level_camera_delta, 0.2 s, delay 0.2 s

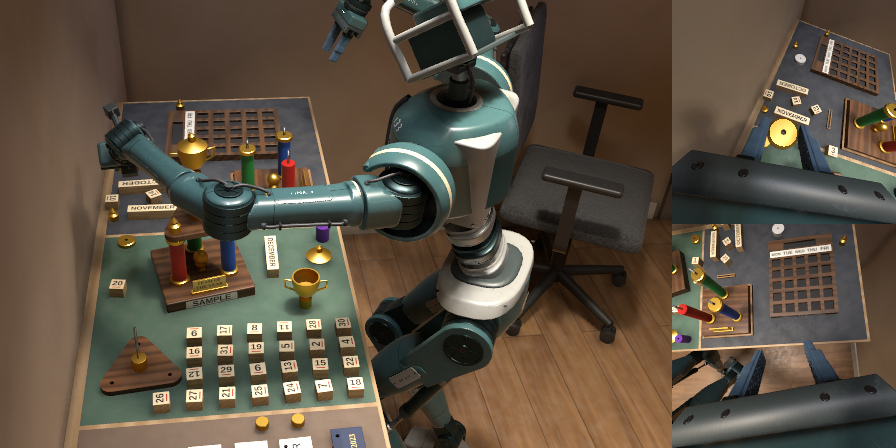R 24 927 1963, -45 88 -14, -29 0 96, 54. L -404 978 1485, -18 71 68, 96 0 27, 39. Base. Camera 1202, 2 60 80, 100 -4 0

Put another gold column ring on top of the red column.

R500500500 L533420553501500500461 B500500500
